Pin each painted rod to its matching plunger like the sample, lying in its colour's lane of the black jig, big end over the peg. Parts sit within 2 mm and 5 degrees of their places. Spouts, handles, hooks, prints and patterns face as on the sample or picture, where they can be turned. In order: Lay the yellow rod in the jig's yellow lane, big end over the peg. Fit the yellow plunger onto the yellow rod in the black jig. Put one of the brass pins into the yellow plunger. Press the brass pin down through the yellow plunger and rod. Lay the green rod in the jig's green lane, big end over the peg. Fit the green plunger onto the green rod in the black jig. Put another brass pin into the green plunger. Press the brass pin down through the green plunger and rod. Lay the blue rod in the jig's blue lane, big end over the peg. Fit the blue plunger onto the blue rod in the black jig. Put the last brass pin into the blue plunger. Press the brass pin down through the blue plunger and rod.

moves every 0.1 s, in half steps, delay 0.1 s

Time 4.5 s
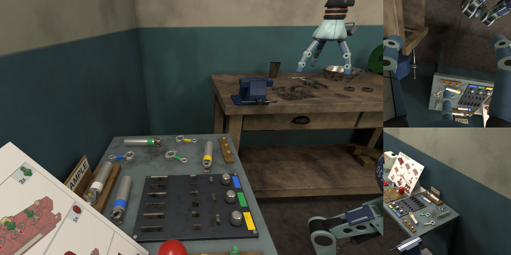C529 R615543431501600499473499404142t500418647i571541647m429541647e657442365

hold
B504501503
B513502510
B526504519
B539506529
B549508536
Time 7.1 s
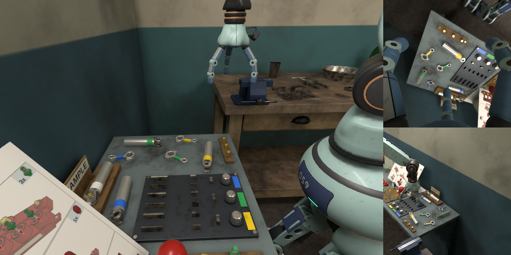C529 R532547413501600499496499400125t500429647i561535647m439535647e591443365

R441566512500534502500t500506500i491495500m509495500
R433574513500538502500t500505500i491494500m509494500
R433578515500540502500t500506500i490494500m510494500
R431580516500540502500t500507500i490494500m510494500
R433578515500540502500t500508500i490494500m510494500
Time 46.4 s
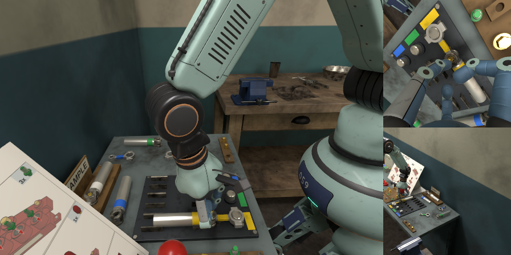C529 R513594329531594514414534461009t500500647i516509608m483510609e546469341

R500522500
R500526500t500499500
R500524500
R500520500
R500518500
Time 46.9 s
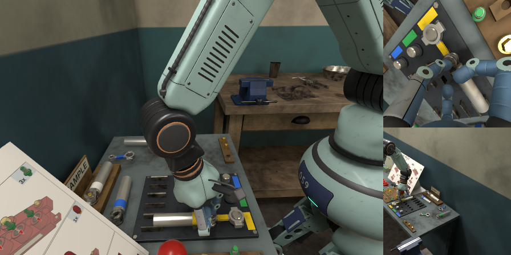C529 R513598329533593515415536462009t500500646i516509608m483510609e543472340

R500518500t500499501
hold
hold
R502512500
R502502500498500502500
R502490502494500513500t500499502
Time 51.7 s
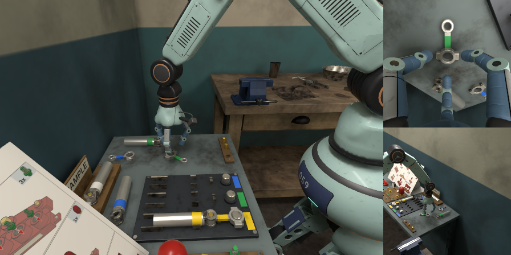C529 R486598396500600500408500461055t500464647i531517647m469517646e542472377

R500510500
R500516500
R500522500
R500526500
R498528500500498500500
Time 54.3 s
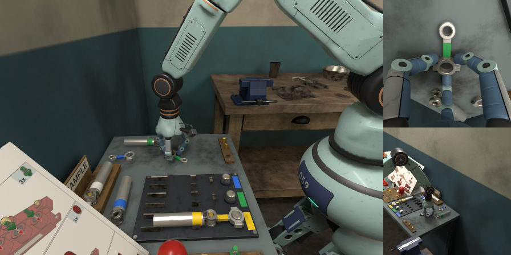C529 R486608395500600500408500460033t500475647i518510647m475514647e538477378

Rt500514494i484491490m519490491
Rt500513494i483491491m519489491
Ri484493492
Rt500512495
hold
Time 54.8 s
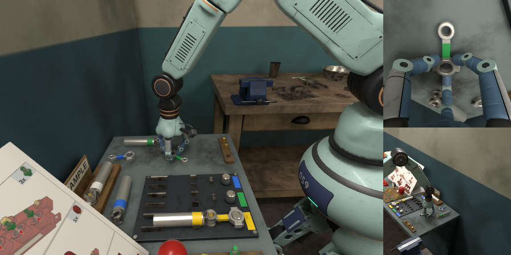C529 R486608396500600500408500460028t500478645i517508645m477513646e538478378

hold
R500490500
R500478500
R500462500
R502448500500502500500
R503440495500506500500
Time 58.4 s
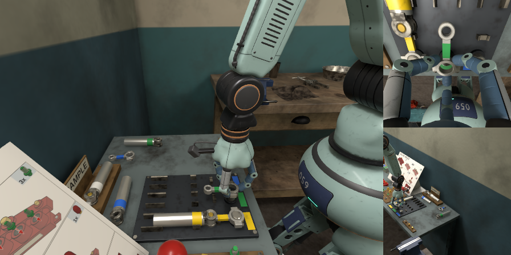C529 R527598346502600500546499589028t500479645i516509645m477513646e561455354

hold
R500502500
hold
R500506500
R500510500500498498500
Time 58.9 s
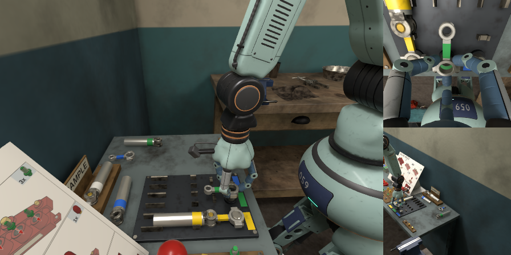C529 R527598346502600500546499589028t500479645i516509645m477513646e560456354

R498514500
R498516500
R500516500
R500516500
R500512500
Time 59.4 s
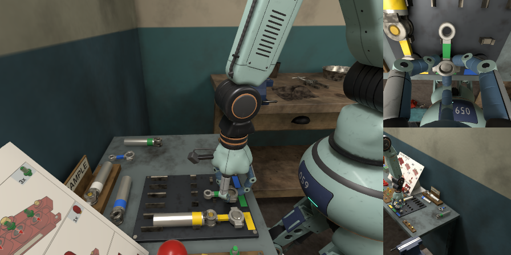C529 R527603346503600500545499589028t500479645i516509645m477513646e556459353

R500508500
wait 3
Rt500509497i488496495m515493494
Rt500503499i496499498m505497498
Rt500499500i501501500m499500500
Rt500497500i502501500m497501500
Rt500495500i504502500m496502500
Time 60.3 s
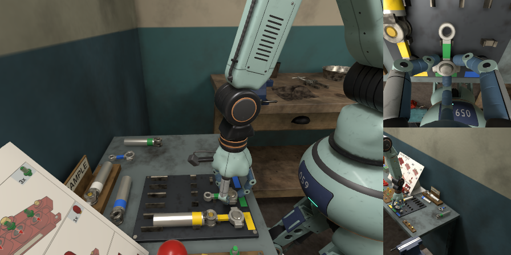C529 R527604346503600500545499589032t500477646i518510646m475514646e555459353

Rt500489500i512507500m492505500
Ri512507501m494504500
Rt500494501i508505501m499501500
hold
hold
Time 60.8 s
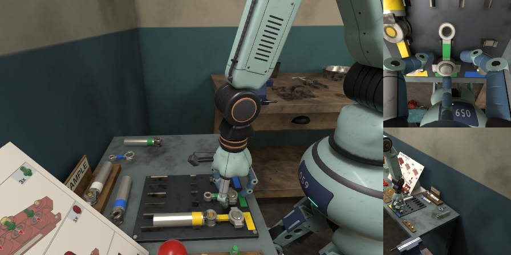C529 R527604346503600500545499589052t500466647i529516647m470517647e555459353

R500492500
R500480500
R498464502
R495454507
R482452519500496500500
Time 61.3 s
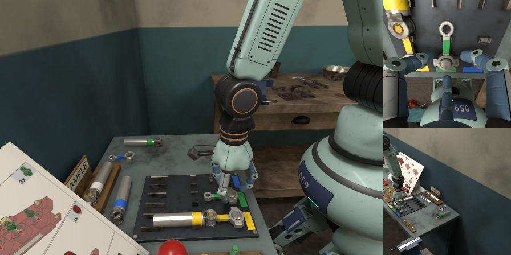C529 R527597347503600500545499589051t500466647i529517647m471517646e561455354

R468458533500494500500t500494500i505503500m495503500
R449474552500492500500t500492500i507504500m493504500
R434488566500488500500i506504500
R428496575500486502500
R426500577502486502500
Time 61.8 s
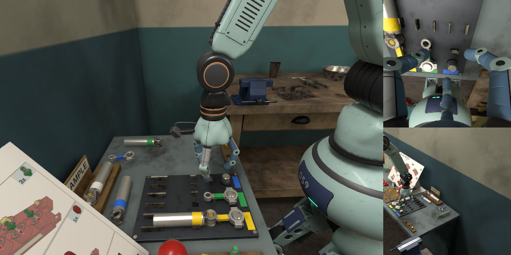C529 R513590361503600499536500593066t500459647i536520647m464520647e560456361

R424502579502486502500t500499500
R424502579500486502500
R424502577500488502500
R426502577502488502500
R426500577502486502500
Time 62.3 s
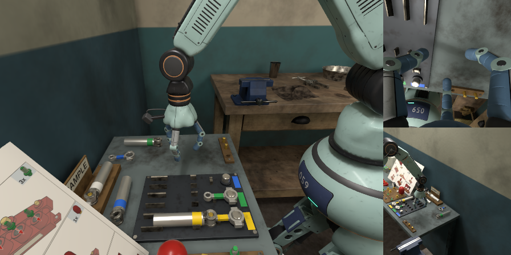C529 R492591383502600499524500597067t500458647i536521647m464521646e549465370

R426500575500486502500
R424502577500486502500
R426502577503486504500
R424502577503486504500
R425502573500488502500
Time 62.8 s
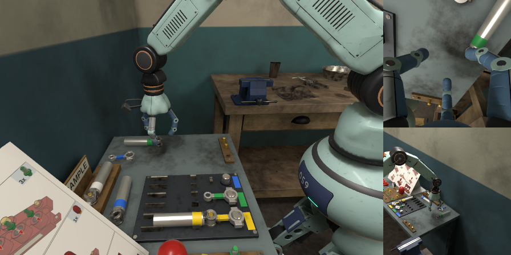C529 R471591404501600500511500599067t500458647i536521647m464521646e538479381

R433506568500488502500
R442510561502490502500
R456516545502492502500
R472522528500494502500
R486520514
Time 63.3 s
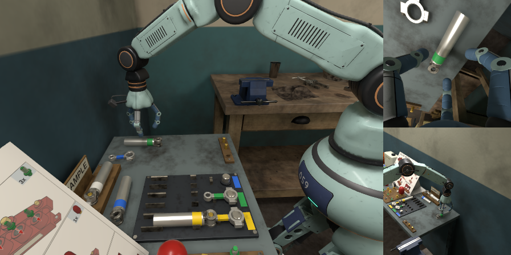C529 R457595418501600500502500600067t500458647i536521647m464521646e530495389

R495514505
R500506500
hold
R500500500
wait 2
R500504500
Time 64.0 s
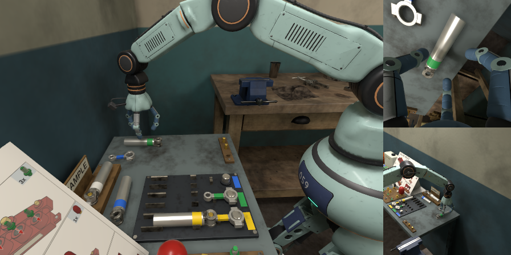C529 R456597419500600500502500600067t500458647i536521647m464521646e529497389

R500510498
R498518498
R498526500
R498530500
R498530500
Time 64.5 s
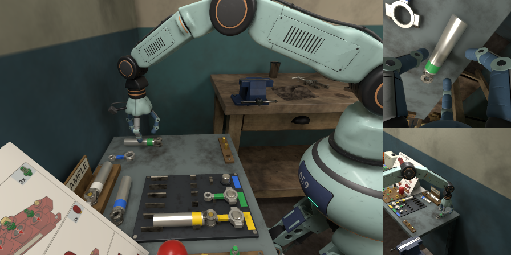C529 R456602418500600500502500600067t500458647i536521647m464521646e528500390

R498528500
R500522500
R500516500
R500510500
hold
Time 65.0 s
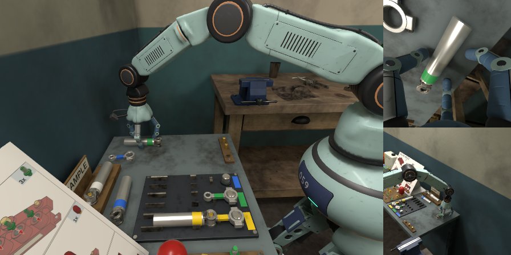C529 R456608418500600500502500600067t500458647i536521647m464521646e527503390

hold
Rt500505500i496497500m504498500
hold
Rt500505500i496497500m504498500
Rt500505500i495498500m504498500
Rt500506500i495498500m504498500
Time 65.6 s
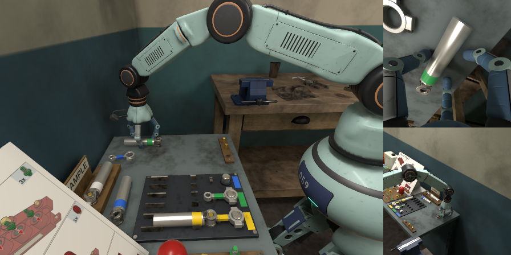C529 R456607418500600500502500600058t500463647i532518647m467519647e527503390

Rt500501500i495498500m504498500
Ri496497500m504498500
Ri496497500m504498500
Ri496497500m504497500
Ri495498500m504497500
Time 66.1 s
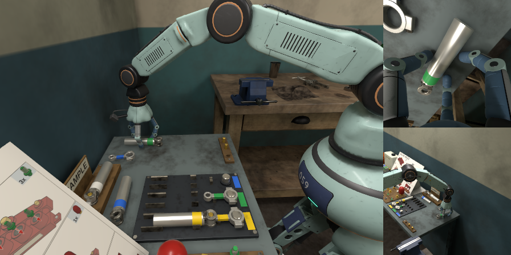C529 R456607418500600500502500600048t500465647i526515647m473516647e527503390

Ri495498500m504497500
Ri495498500m504498500
Ri496497500m504498500
Ri496497500m504498500
Ri495497500m504498500
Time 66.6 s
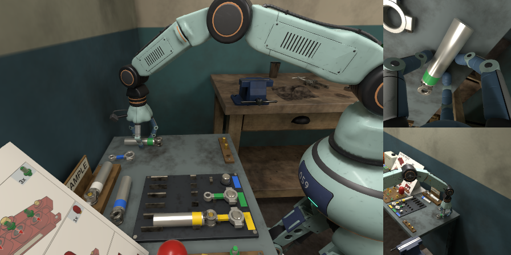C529 R456607418500600500502500600038t500465647i519511647m479512647e527503390

Ri495497500m504498500
Ri495497500m504498500
Ri495497500m504498500
Ri495497500m504497500
Ri494497499m504497500
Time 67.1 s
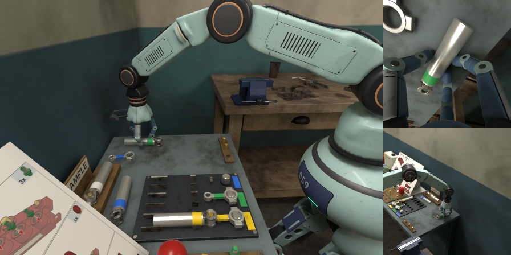C529 R456607419500600500502500600030t500465647i513508647m484509647e527503390

Ri494496499m505497500
Ri494496499m505497500
Ri494496499m505497500
Ri495496499m505497500
Rm506497500
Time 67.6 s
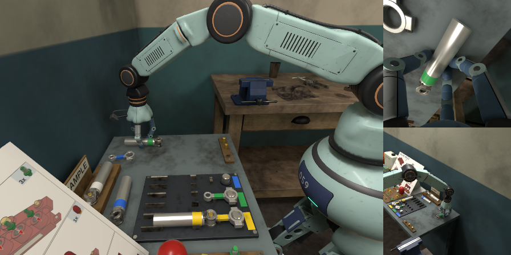C529 R456607419500600500502500600022t500464647i507505648m490506647e527503390

Ri498498499m504497499
Rt500513496i486491490m513492491
Rt500524492i474484479m524486480
Rt500531487i467480469m531482470
hold
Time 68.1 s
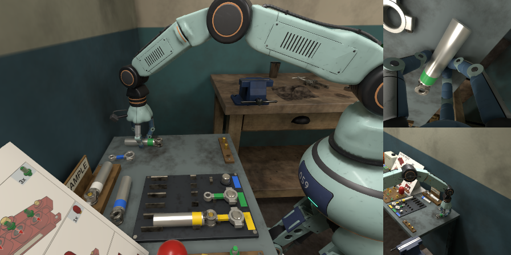C529 R456608418500600500502500600015t500465647i505504647m494503646e527504390

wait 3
R500496500
hold
hold
R500488500
R500476500
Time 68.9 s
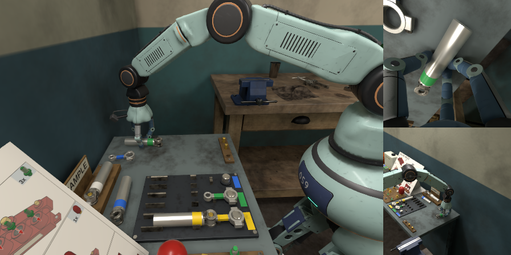C529 R455607418500600500502500600015t500466646i504504646m494503646e527503390

R502462500
R504446497
R505438491
R509440481500498500500
R521456459
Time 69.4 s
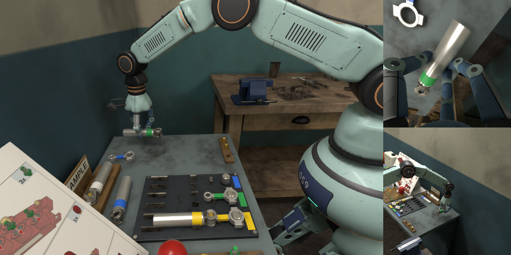C529 R457594416500600500501500600015t500466646i504504646m494503646e530494388

R530470439
R539484420498498500500
R544494409498496500500
R547500405
R547500403500496498500
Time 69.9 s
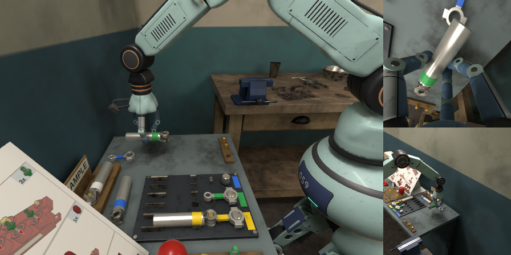C529 R467591395499600500499500600015t500466646i504504646m494503646e537478376

R547498403
R547498405498498500500
R547498405498496500500
R547500403
R547500403498498500500
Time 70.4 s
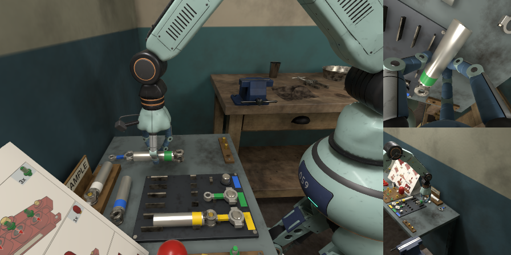C529 R480591369499600501496499600015t500466646i504504646m494503646e544469364

R546502407498498500500
R540508422498496498500
R530516439
R519522463
R509526481498500500500
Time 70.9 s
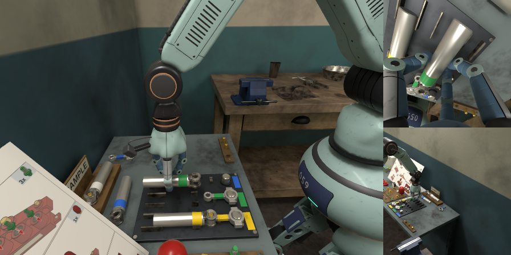C529 R490595350500600500494500600015t500466646i504504646m494503646e547466355

R505522491
R502514498
R500504500
hold
hold
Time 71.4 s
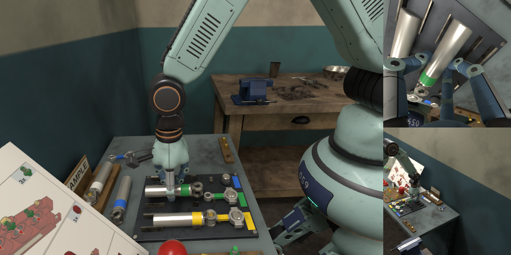C529 R490599349499600500494500600015t500466646i504504646m494503646e545468355

hold
hold
R500498500
R500500500
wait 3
R502500500498500500500
R502502500
R500508500
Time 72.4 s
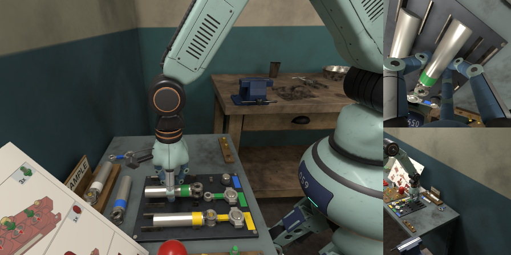C529 R490600349499600499494501600015t500466646i504504646m494503646e544468355

R500512500498498502500
R500516500
R502516500498500500500
R504512499
R506508501
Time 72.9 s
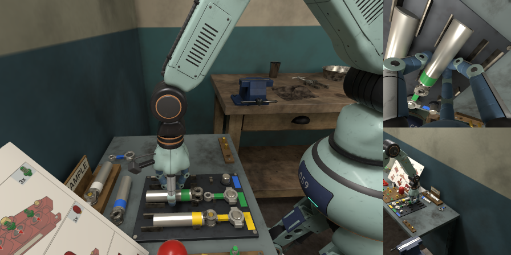C529 R490604349499600498494502600015t500466646i504504646m494503646e542471355

R512504500
R518500499
R520496501
R520496501
R518498501
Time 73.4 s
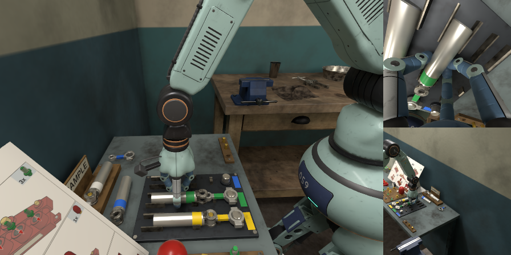C529 R494605349499600498494502600015t500466646i504504646m494503646e543469355

R512498500
R508496499
hold
R500498500
hold
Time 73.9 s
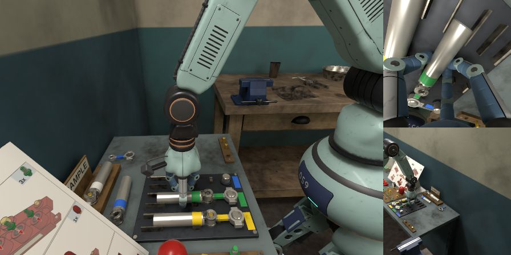C529 R497605349499600498494502600015t500466646i504504646m494503646e544469355

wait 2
R500500500t500515495i482489487m517490488
Rt500500501i499500500m501500500
Rt500498500i502501500m498501500
Rt500496500i503502500m497502500
Rt500491499i513507499m487507499
Rt500480499i530516499m474515500
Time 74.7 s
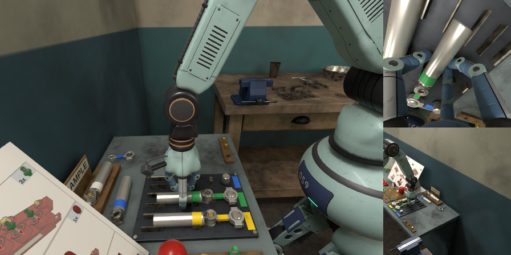C529 R497605349499600498494502600026t500460647i509507647m490506646e544469355

Rt500487500m476514500
Rt500496500i519510500
Rt500506500m491505500
Rt500509500i502501500m493504500
Rt500510500m494504500
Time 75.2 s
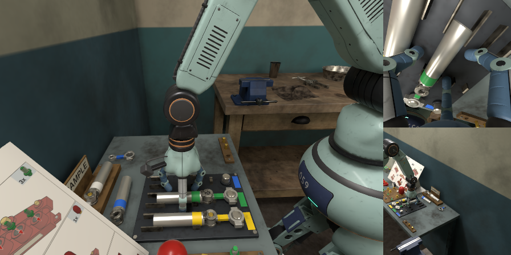C529 R497605349499600498494502600068t500453646i535521647m466518646e544469355

Rm495505500
hold
Rt500501500m498505501
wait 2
R500490502m500505501
R500478502
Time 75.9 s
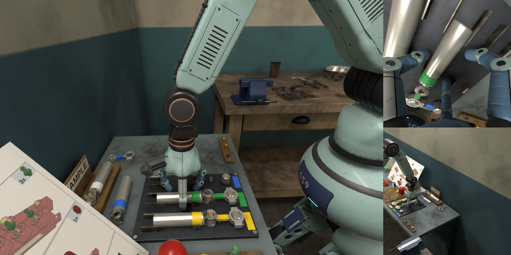C529 R497605349499600498494502600066t500459646i535521647m463520647e544468355

R503460504500498500500m501505500
R505448507500494500500m501503500
R515448522502486500500m501499500
R526456539502476500500t500506500i495497500m504495500
R539470559502464500500t500512500i490494500m510492500
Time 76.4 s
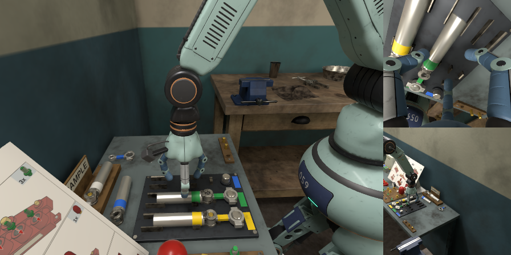C529 R499593352499600498486501599067t500460646i535521647m464523647e553460358

R551486576502452500500t500512500i490494500m510492499
R558498585502446500500t500512500i490494500m511493499
R561502590502444500500t500505500i491494500m510493500
R561502590504442499500t500505500i496497500m504497500
R559502591504442499500t500503500i496498500m504497500
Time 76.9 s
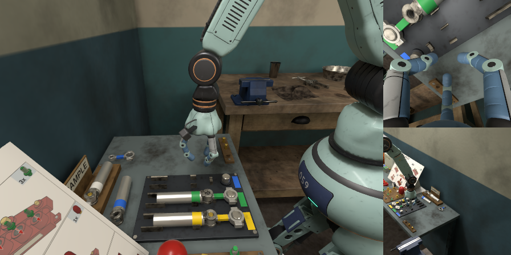C529 R514591374499600498443501582034t500475647i521512647m478513647e562455367

R559502591504442499500t500503499i496498498m504498498
R561504588504444497500t500509497i488493495m512493495
R556506583504446497500t500503499i497498499m503498499
R551510576504452497500t500506498i493496497m507496497
R538514557502464498500t500496502i506503503m495503503
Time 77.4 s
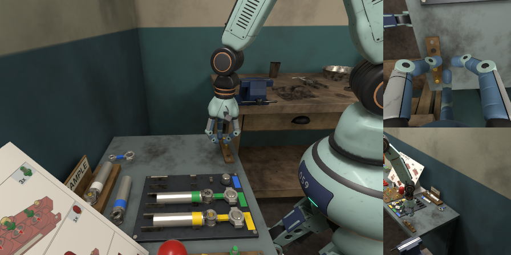C529 R530592397499600499410500543017t500482645i513508644m486508644e567453376

R526518539502474500500
R513518522502486500500
R505514509
R500508502502498500500
hold
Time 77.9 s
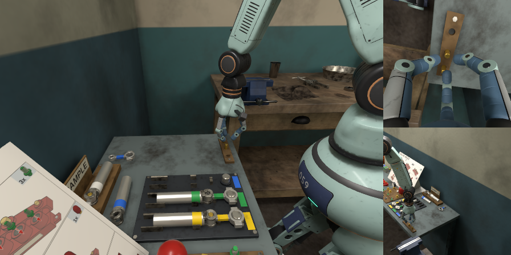C529 R535596405500600500404500528026t500479647i518510647m481510647e565455381

hold
hold
R500506498
R500512498
R500518500
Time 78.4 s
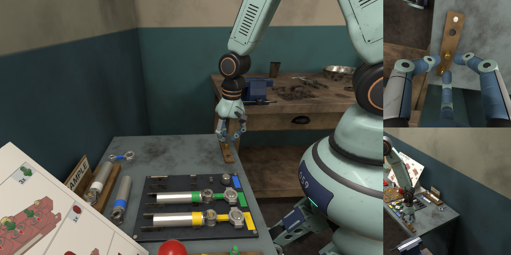C529 R535597404500600500404500527026t500479647i519510647m481510647e564456381

R498524500
R498526500
R500524500
R500518500
R500510500
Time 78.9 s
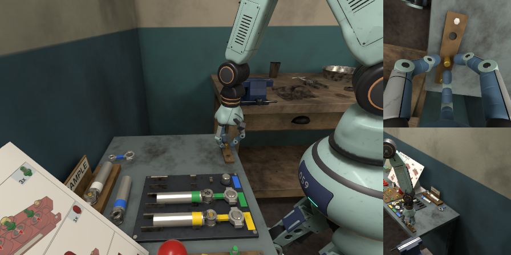C529 R534603404500600500404500527026t500479647i519510647m481510647e559460384

R500504500
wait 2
Rt500505500i495498500m505498500
hold
Rt500505500i495497500m505497500
Rt500505500i495497500m505497500
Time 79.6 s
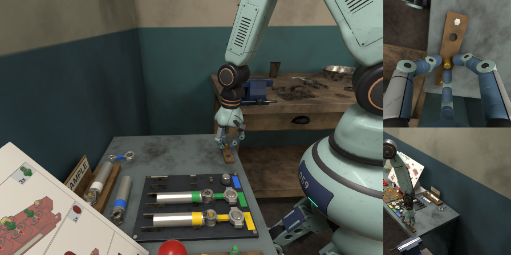C529 R534604404500600500404500527018t500483647i515509647m485509647e559460384

Rt500505500i495497500m505497500
Rt500505500i495497500m505497500
Rt500505500i495497500m505497500
Rt500504498i495497497m505497497
Rt500510493i486492490m514492490
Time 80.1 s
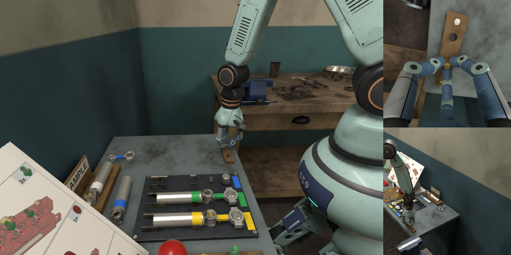C529 R534604404500600500404500527008t500488648i511506648m489506648e559460384

Rt500517489i478487483m522487483
Rt500518489i476486482m523487482
Rm522487484
Ri477487483
hold
